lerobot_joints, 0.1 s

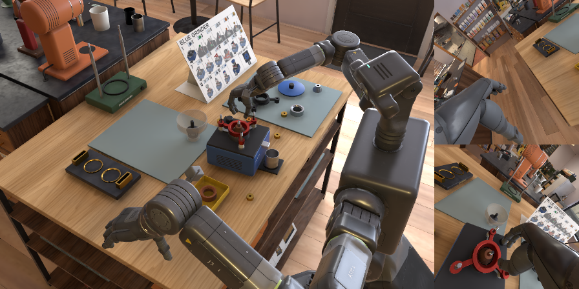R joints 103 55 -96 115 61 -81 78, 496 -236 198, 0 0 -100, 97 -25 0, 30, tips 15 24 125, 24 69 125, 6 69 125, -10 40 66, -22 39 60. L joints 11 109 18 93 107 -78 9, 398 487 408, 0 0 -100, -100 0 0, 96, tips 15 12 123, 21 -106 124, 4 -106 125, -13 -107 122, -28 -104 102. Torso joints 296. Base. Camera 27 858 1142, 34 -65 -68, -90 -44 -2
{"right_j1.pos": 102.7, "right_j2.pos": 54.6, "right_j3.pos": -95.8, "right_j4.pos": 115.4, "right_j5.pos": 60.6, "right_j6.pos": -80.8, "right_j7.pos": 77.7, "right_grip.pos": 31, "right_thumb_x.pos": 15.0, "right_thumb_y.pos": 24.4, "right_thumb_z.pos": 124.6, "right_index_x.pos": 23.7, "right_index_y.pos": 69.2, "right_index_z.pos": 125.0, "right_middle_x.pos": 6.5, "right_middle_y.pos": 69.4, "right_middle_z.pos": 125.5, "right_ring_x.pos": -10.0, "right_ring_y.pos": 40.0, "right_ring_z.pos": 65.7, "right_little_x.pos": -21.7, "right_little_y.pos": 39.2, "right_little_z.pos": 59.7, "left_j1.pos": 11.2, "left_j2.pos": 109.4, "left_j3.pos": 18.0, "left_j4.pos": 93.5, "left_j5.pos": 106.6, "left_j6.pos": -77.9, "left_j7.pos": 9.3, "left_grip.pos": 100, "left_thumb_x.pos": 15.0, "left_thumb_y.pos": 12.0, "left_thumb_z.pos": 123.1, "left_index_x.pos": 21.1, "left_index_y.pos": -105.6, "left_index_z.pos": 124.2, "left_middle_x.pos": 4.0, "left_middle_y.pos": -106.2, "left_middle_z.pos": 125.3, "left_ring_x.pos": -12.6, "left_ring_y.pos": -106.9, "left_ring_z.pos": 121.5, "left_little_x.pos": -28.2, "left_little_y.pos": -104.4, "left_little_z.pos": 102.2, "t1.pos": 295.7, "forward.pos": 0.0, "left.pos": 0.0, "turn_left.pos": 0.0}

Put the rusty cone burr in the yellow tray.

{"right_j1.pos": 102.4, "right_j2.pos": 52.2, "right_j3.pos": -95.2, "right_j4.pos": 116.3, "right_j5.pos": 60.6, "right_j6.pos": -81.6, "right_j7.pos": 78.8, "right_grip.pos": 31, "right_thumb_x.pos": 15.1, "right_thumb_y.pos": 24.4, "right_thumb_z.pos": 124.6, "right_index_x.pos": 23.9, "right_index_y.pos": 68.5, "right_index_z.pos": 124.9, "right_middle_x.pos": 6.5, "right_middle_y.pos": 69.5, "right_middle_z.pos": 125.5, "right_ring_x.pos": -10.0, "right_ring_y.pos": 40.0, "right_ring_z.pos": 65.8, "right_little_x.pos": -21.0, "right_little_y.pos": 39.0, "right_little_z.pos": 59.2, "left_j1.pos": 11.2, "left_j2.pos": 109.4, "left_j3.pos": 18.0, "left_j4.pos": 93.5, "left_j5.pos": 106.6, "left_j6.pos": -78.0, "left_j7.pos": 9.3, "left_grip.pos": 100, "left_thumb_x.pos": 15.0, "left_thumb_y.pos": 12.0, "left_thumb_z.pos": 123.1, "left_index_x.pos": 21.1, "left_index_y.pos": -105.6, "left_index_z.pos": 124.2, "left_middle_x.pos": 4.0, "left_middle_y.pos": -106.2, "left_middle_z.pos": 125.3, "left_ring_x.pos": -12.6, "left_ring_y.pos": -106.9, "left_ring_z.pos": 121.5, "left_little_x.pos": -28.2, "left_little_y.pos": -104.3, "left_little_z.pos": 102.2, "t1.pos": 295.7, "forward.pos": 0.0, "left.pos": 0.0, "turn_left.pos": 0.0}
